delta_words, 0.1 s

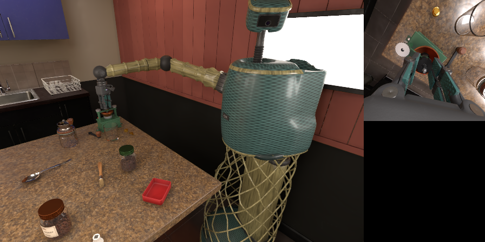R -534 467 1290, 0 100 0, -44 0 -90, 32. Base. Camera 637, 0 41 91, 100 0 0

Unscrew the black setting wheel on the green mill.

R away 2 ccw 25 close 32 B500500500
